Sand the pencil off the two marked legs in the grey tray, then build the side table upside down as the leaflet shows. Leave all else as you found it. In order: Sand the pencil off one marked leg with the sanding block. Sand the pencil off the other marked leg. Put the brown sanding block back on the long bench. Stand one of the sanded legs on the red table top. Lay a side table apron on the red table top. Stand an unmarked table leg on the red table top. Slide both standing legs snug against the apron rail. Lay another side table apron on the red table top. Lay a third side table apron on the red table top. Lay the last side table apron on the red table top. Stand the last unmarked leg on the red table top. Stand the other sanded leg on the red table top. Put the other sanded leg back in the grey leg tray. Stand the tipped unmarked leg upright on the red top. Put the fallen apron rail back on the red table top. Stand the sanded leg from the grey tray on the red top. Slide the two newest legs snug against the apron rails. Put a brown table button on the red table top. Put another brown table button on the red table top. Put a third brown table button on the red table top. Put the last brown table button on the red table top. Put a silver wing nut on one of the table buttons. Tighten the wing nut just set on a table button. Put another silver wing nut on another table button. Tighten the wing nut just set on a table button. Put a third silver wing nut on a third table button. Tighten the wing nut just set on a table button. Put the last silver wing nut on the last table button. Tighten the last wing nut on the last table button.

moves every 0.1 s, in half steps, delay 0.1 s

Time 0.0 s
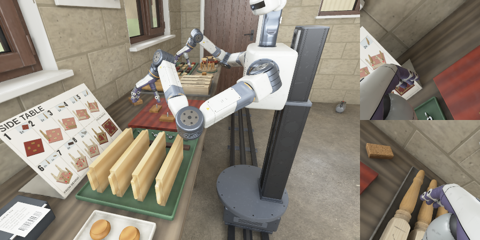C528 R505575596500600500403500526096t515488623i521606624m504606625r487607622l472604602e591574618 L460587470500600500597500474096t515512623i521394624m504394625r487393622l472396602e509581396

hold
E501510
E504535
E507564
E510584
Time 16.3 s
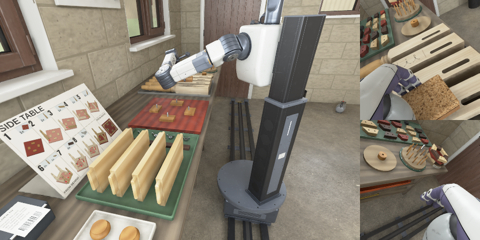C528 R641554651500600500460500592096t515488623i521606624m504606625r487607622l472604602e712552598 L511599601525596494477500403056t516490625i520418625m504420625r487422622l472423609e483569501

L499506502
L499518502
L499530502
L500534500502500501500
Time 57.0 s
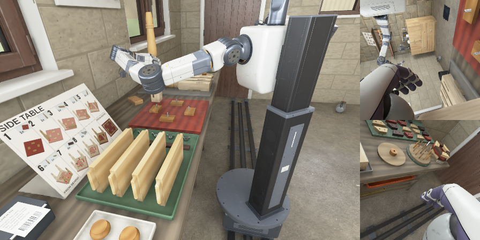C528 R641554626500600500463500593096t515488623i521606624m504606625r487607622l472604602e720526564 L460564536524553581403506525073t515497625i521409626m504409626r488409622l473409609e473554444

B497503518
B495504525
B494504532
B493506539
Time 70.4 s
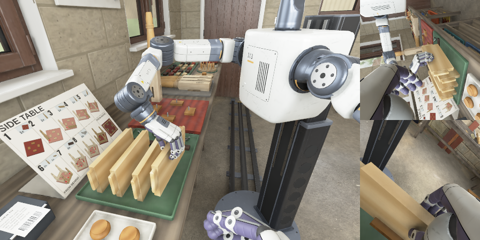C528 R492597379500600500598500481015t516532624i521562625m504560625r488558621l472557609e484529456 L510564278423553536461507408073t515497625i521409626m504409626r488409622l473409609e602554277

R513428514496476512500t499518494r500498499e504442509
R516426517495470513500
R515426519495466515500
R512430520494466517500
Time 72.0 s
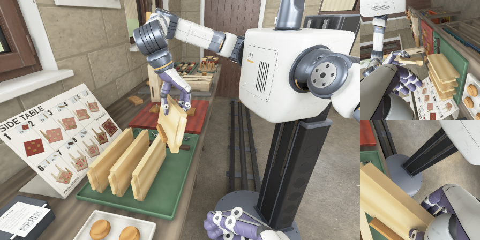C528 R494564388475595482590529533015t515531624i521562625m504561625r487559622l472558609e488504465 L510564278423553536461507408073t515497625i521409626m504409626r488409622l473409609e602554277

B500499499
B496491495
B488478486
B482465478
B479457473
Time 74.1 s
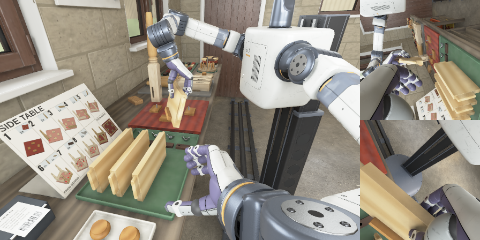C528 R498564422474595484593529524015t515531624i521562625m504561625r488559622l472558609e500504499 L503564312427553543452506412073t515497625i521409626m504409626r488409622l473409609e595554301

R490460513494474515500
R489454517493468519500
R487454516492466520500
R485456516493466523500
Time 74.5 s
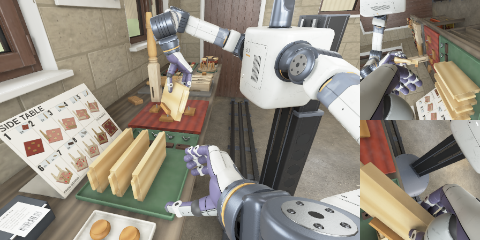C528 R496558424469592476585538536015t515531624i521562625m504561625r488559622l472558609e501501502 L503564312427553543452507412073t515497625i521409626m504409626r488409622l473409609e595554301

R482458514494466521500t498518494i500489497m500495499r500495498
R479460515494466521500
R476464516493466519500
R476468516494464521500
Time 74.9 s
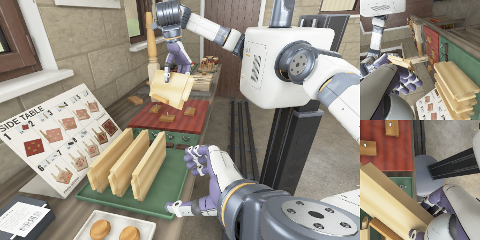C528 R492550426463586464569551551015t515531624i521562626m504560626r487558622l472558609e503497507 L503564312427553544452507412073t515497625i521409626m504409626r488409622l473409609e595554301

R476470516494464521500
R474472516496464522500
R473476515496466520500
R472480517497466518500
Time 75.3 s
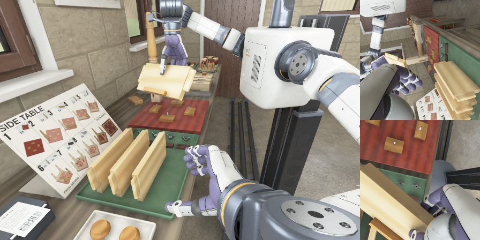C528 R487544429462579452547562563015t515531624i521562626m504560626r487558622l472558609e505496513 L503564312427553544452507412073t515497625i521409626m504409626r488409622l473409609e595554301

R469484518497464518500
R469486520499464519500
R468490522501464520500
R467492524501464520500
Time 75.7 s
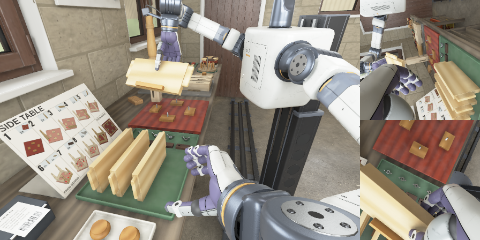C528 R482541432465573442523567571015t515531624i521562626m504560626r487558622l472558609e506497519 L503564312427553544452507412073t515497625i521409626m504409626r488409622l473409609e595554301

R467498524503464520500e509510538
R466500527503464519500e511510539
R465504529505464519500
R466508532506464517500
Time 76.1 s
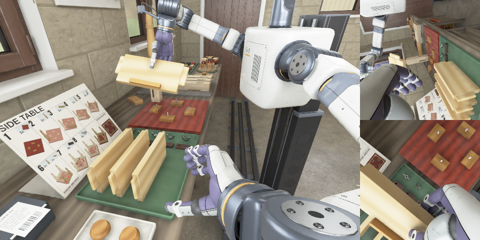C528 R475540436471570435496567574015t515531624i521562626m504560626r487558622l472558609e508500526 L503564312427553543452507412073t515497625i521409626m504409626r488409622l473409609e595554301

R465512534508464518500
R464516537510464519500
R463518539511466517500
R464522542512466518500
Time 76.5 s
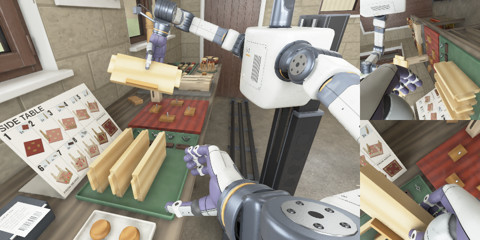C528 R469543442479571432470561573015t515531624i521562626m504560626r487558622l472558609e509504534 L503564312427553544452507412073t515497625i521409626m504409626r488409622l473409609e595554301

R465528546513466516500
R466532549515466517500
R466534553518466515500
R467538556518466515500
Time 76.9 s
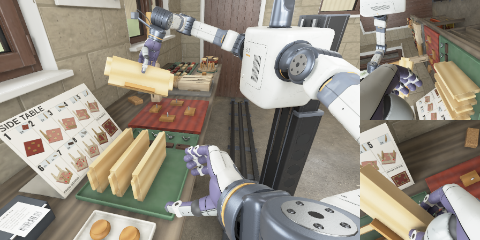C528 R462548451486575435448551569015t515531624i521562626m504560626r487558622l472558609e512509541 L503564312427553544452507412073t515497625i521409626m504409626r488409622l473409609e595554301

R468542559519466516500
R470544561520468514500
R470548566523470513500e525520536
R471550568523470513500e527520536
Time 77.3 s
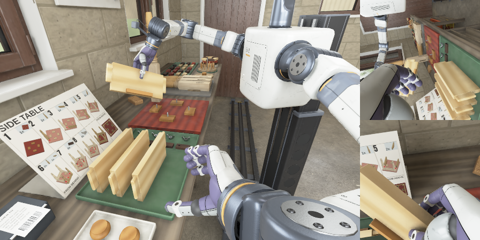C528 R456557463493582443429536560015t515531624i521562626m504560626r487558622l472558609e516515549 L503564312427553543452507412073t515497625i521409626m504409626r488409622l473409609e595554301

R474552571523470511500e527520534
R477554575523470511500
R480558578524470510500
R481562581526470510500
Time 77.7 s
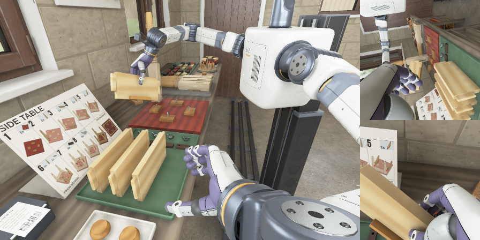C528 R451567477497589455415521549015t515531624i521561626m504560626r487558622l472558609e521519555 L503564312427553543452507412073t515497625i521409626m504409626r488409622l473409609e595554301

R483564581529472509500
R486564585529472507500
R490564586530472505500
R493564590528472505500
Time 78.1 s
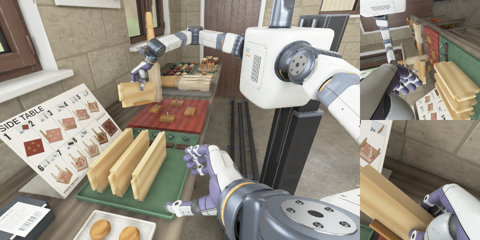C528 R447580493499596472406508534015t515531624i521561626m504560626r487558622l472558609e526524561 L503564312427553543452507412073t515497625i521409626m504409626r488409622l473409609e595554301

R496564587528472505500
R497562585528474505500e525514518
R497550568523480502500e520508514
R498534549516486502500e513506510
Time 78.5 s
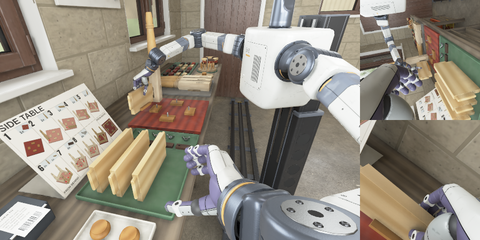C528 R446593511499600491401501516015t515531624i521561626m504560626r487558622l472558609e532528566 L503564312427553543452506412073t515497625i521409626m504409626r488409622l473409609e595554301

R501518524e509502506
R501506509e502498501
hold
hold
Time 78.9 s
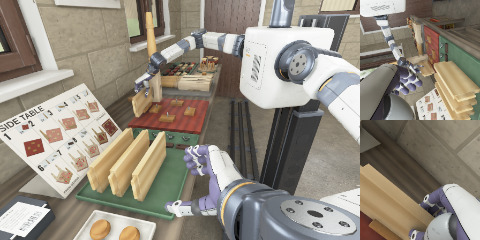C528 R446598518499600498400499510015t515531624i521561626m504560626r487558622l472558609e534529567 L503564312427553543452507412073t515497625i521409626m504409626r488409622l473409609e595554301

hold
hold
hold
R501496498
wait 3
R505510504500502500500
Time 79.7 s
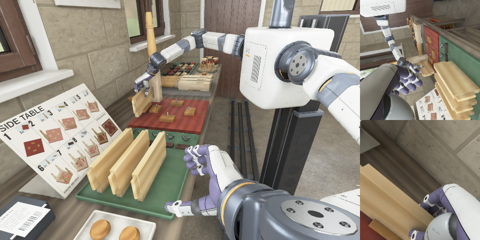C528 R446598517499600498401499510015t515531624i521561626m504560626r487558622l472558609e534529567 L503564312427553543452506412073t515497625i521409626m504409626r488409622l473409609e595554301

R508524507502506501500
R510530508
R505524504500504500500
R502510501
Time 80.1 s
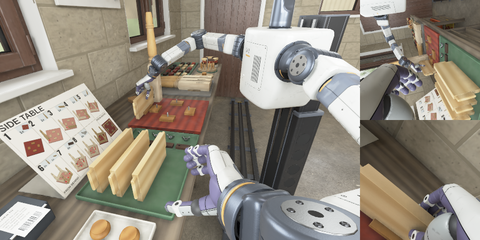C528 R447603518499600499401499513015t515531624i521561626m504560626r487558622l472558609e534530567 L503564312427553543452506412073t515497625i521409626m504409626r488409622l473409609e595554301

hold
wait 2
R502498501
R501498503
R502498507
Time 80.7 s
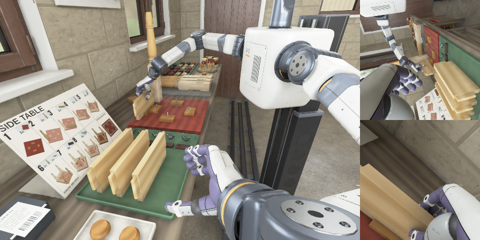C528 R447604519499600498401499513015t515531624i521561626m504560626r487558622l472558609e534530567 L503564312427553543452506412073t515497625i521409626m504409626r488409622l473409609e595554301

R503498510
R504498512
R506498513
R505498515
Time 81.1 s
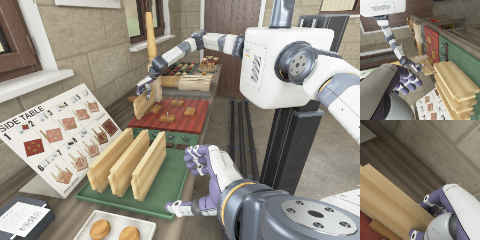C528 R447604520499600498401499513015t515531624i521561626m504560626r487558622l472558609e535530568 L503564312427553543452506412073t515497625i521409626m504409626r488409622l473409609e595554301

R505498515
R503498514
R505498510
R503498508
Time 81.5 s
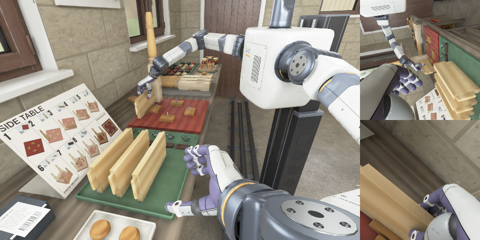C528 R448604523499600498401499513015t515531624i521561626m504560626r487558622l472558609e537531569 L503564312427553543452506412073t515497625i521409626m504409626r488409622l473409609e595554301

R502498505
hold
R501498503
hold
Rt500518494m500495497r501495498
hold
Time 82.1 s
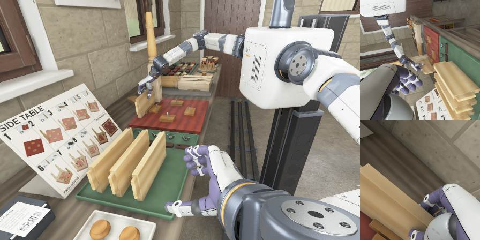C528 R448604524499600498401499513016t515531624i521561626m504560625r488558622l472558609e538531569 L503564312427553543452507412073t515497625i521409626m504409626r488409622l473409609e595554301

Rt500509497i499495498m500498499r501498499
Rt499500500i499500500m500500501r499500500
Rt500498500i500502500m500502501r500502500l500502500
Rt500496500i501504500m500504500r500504500l500505500
R500500500t500492500i501509500m500510499r500511500l499513500
Rl499513500
Rt500497500i499505500r500508500l500510500
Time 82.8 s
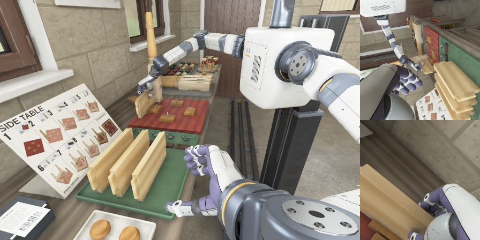C528 R448603524499600498401499513025t515526624i522566626m504565626r487563622l472563609e538531570 L503564312427553543452506412073t515497625i521409626m504409626r488409622l473409609e595554301

Ri499501500m500502500
hold
hold
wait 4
R500474500 L491508522498494493500t500501500i500499500m500499500r500499500l500497499
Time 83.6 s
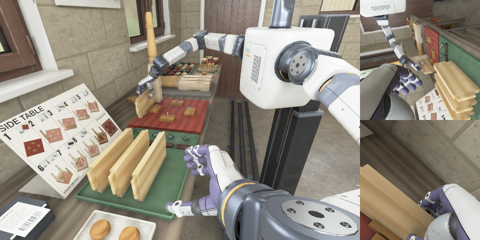C528 R448603524499600498401499513033t515523624i521571626m504571625r487571622l472573609e538531569 L503564312427553543452506412073t515497625i521409626m504409626r488409622l473409609e595554301

R500446500 L481516548496488488500
R501414496499504497500 L471524579495484481500e511496500
R507406488499508491500 L468526597494480476500e509492499
R516418459496516483500 L470528609495478474500e503488497
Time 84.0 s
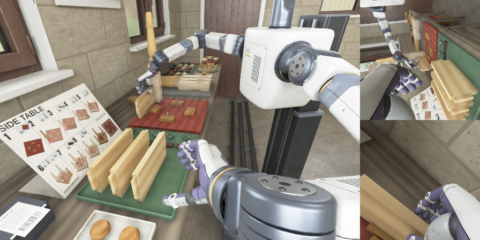C528 R449595524499600498401499514033t515523624i521571626m504571625r487571622l472573609e539529570 L500567319429559538459508409074t515498625i521409626m504409626r488409622l473407608e596554301

R529444432492520476500 L473530612497478475500e494494498
R538464410491524473500 L474528610498478473500
R541474402489522472500 L476526611500478472500
R542476398487522473500 L475526613500476472500
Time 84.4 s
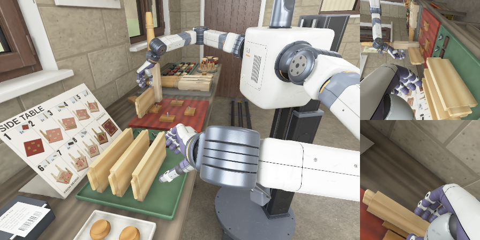C528 R454582513512599493404513526033t515523624i521571626m504571625r487571622l472573609e534524566 L494573340436572526474511404074t515498625i521409626m504408626r488409622l473406608e595553301

R541474402487522473500e452468458 L473526612500476472500
R541468402485522473500 L473524607503476471500
R538466403486522471500 L473522597503478471500
R538466403483520472500 L477518575503482475500
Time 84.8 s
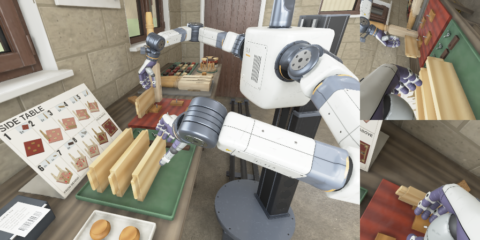C528 R463577493527594482413532538033t515523624i521571626m504571625r487571622l472573609e524518558 L490579361447583516492514401074t515498625i521409626m504408626r488409622l473406608e585560304

R536470409484520474500 L482512551502488484500
R530480428487516480500 L492506527501494492500
R523488447491510486500
R513496473495504491500
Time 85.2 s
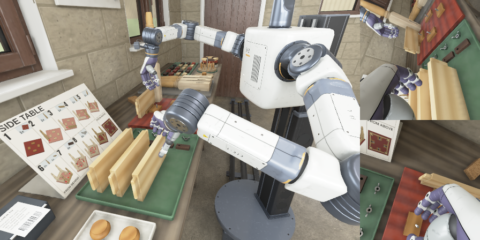C528 R470571476539586468426550544033t515523624i521571626m504571625r487571622l472573609e516515550 L487582372457589513503516401074t515498625i521409626m504408626r488409622l473406608e575564307

hold
hold
hold
hold
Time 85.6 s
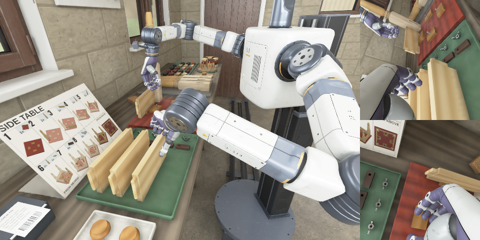C528 R472570472542584466428554545033t515523624i521571626m504571625r487571622l472573609e515515548 L487582372457589513503516401074t515498625i521409626m504408626r488409622l473406608e575565307

hold
L501502498
hold
R500502500
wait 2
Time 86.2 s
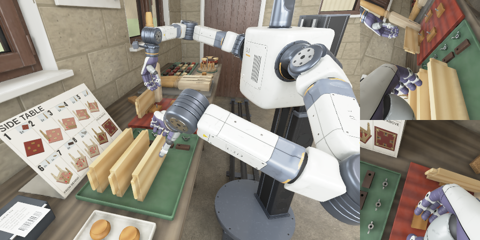C528 R472570472542584466428554544033t515523624i521571626m504571625r487571622l472573609e515515548 L487582372457589513503516401074t515498625i521409626m504408626r488409622l473406608e575565307

hold
B500499499
B498495495
B495488488
B492480482
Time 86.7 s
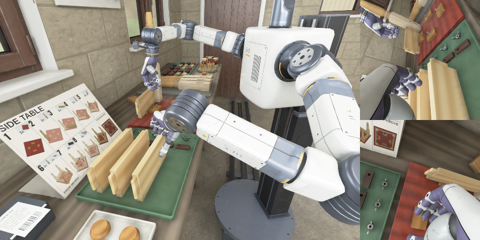C528 R472571473542584466429554545033t515523624i521571626m504571625r487571622l472573609e516515549 L487582373457589514502516401074t515498625i521409626m504408626r488409622l473406608e574565308

B490474476
R500500506 B489468470
B487462464
B486456460
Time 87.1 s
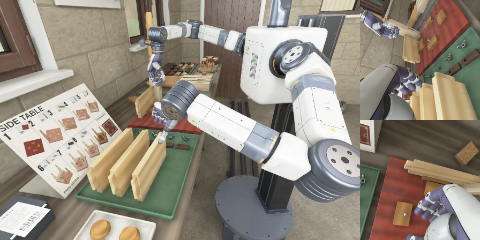C528 R477570493539584463432554550033t515523624i521571626m504571625r487571622l472573609e526515566 L485582392458589516496516401074t515498625i521409626m504408626r488409622l473406608e568565321

B486450456
B485444452
B486439449
B489434445
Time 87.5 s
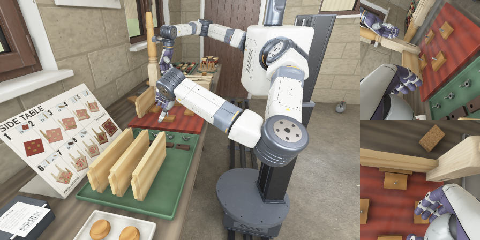C528 R488571530534584458439554558033t515523624i521571626m504571625r487571622l472573609e546515596 L484582429461589522483516403074t515498625i521409626m504408626r488409622l473406608e557565348

B491431442
B492428440
B496427440
B500425439
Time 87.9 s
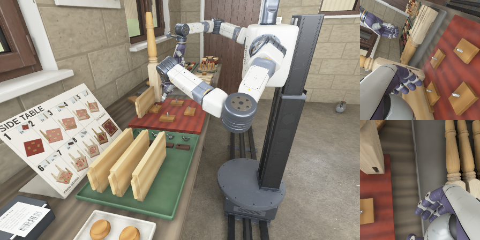C528 R506571578527584453449554567033t515523624i521571626m504571625r487571622l472573609e575515633 L485582479465589528467516407074t515498625i521409626m504408626r488409622l473406608e544565387

B502427441
B505429442
B509431443
B512434445
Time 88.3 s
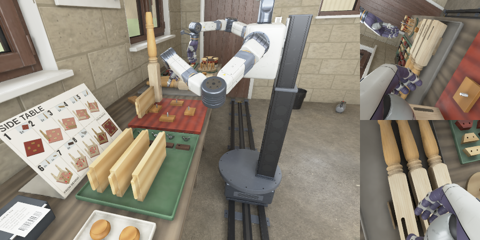C528 R530571628518584449462554575033t515523624i521571626m504571625r487571622l472573609e606515670 L491582534470589533451516414074t515498625i521409626m504408626r488409622l473406608e533565433

B513439448
B514445452
B515450456
B514456461
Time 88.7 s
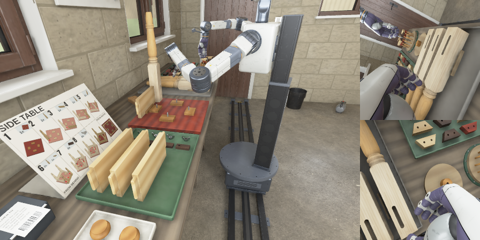C528 R552571668509584447474554580033t515523624i521571626m504571625r487571622l472573609e635515698 L499582582476589538438516423074t515498625i521409626m504408626r488409622l473406608e525565475

B514462465
B513468470
B510475476
B508482482
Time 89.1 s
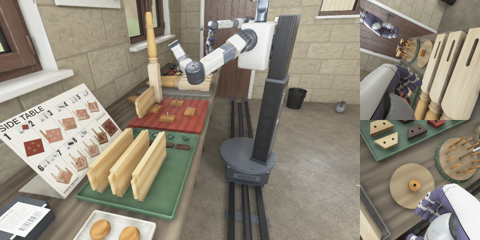C528 R569571693504584446483554582033t515523624i521571626m504571625r487571622l472573609e654515714 L507582613480589540431516430074t515498625i521409626m504408626r488409622l473406608e521565504

B506489488
B503495495
hold
hold
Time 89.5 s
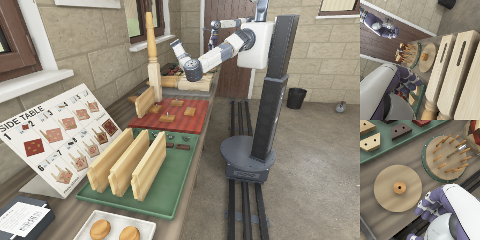C528 R575571702502584446486554583033t515523624i521571626m504571625r487571622l472573609e660515719 L510582624481589541428516432074t515498625i521409626m504408626r488409622l473406608e520565515

hold
hold
hold
L507504519495496496500
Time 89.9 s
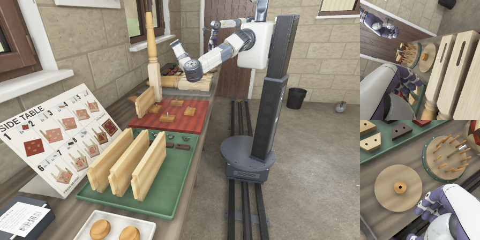C528 R575570701502584446486554583033t515523624i521571626m504571625r487571622l472573609e660515719 L510582623481589541428516432074t515498625i521409626m504408626r488409622l473406608e520565515

L517508538490490489500
L525514562486486480500
L526518572482482478500
L522522574479480477500
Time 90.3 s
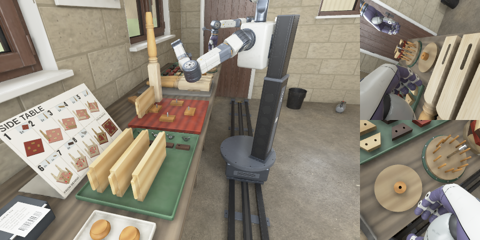C528 R575570701502584446486554583033t515523624i521571626m504571625r487571622l472573609e660515719 L512584629485592535433517428074t515498625i521409626m504408626r488409622l473406608e518567522

L516522571478480475500
L509522567480480474500
L504522565480482474500
L496524563480482474500
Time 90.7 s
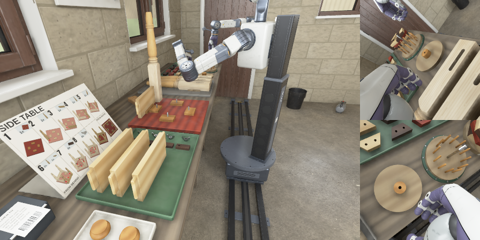C528 R575570701502584446486554583033t515523624i521571626m504571625r487571622l472573609e660515719 L516588642498598521446516418074t515498625i521409626m504408626r488409622l473406608e515571539

L490524559478482475500
L486524556480482474500
L483524556480484474500
L478526554480484474500
